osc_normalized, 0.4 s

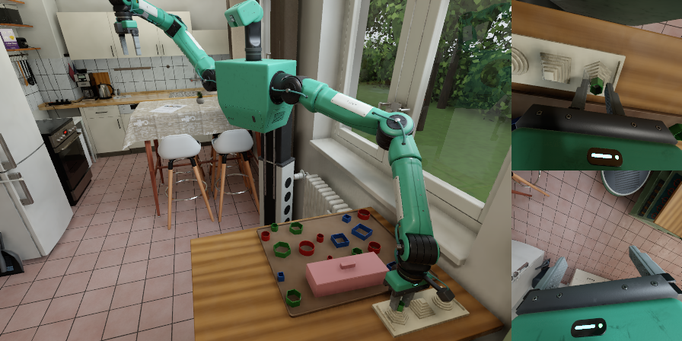R 397 -418 709, 0 0 -100, 0 100 0, 110. L 354 814 63, -1 0 -100, 83 -56 -1, 29. Base. Camera 996 850 757, -66 -60 -45, -66 75 -2

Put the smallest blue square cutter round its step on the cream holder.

[0.000, 0.000, 0.000, 0.000, 0.000, 0.000, -1.00, 0.028, -0.085, 0.193, -0.002, 0.002, -0.008, 0.47, 0.000, 0.000, 0.000]
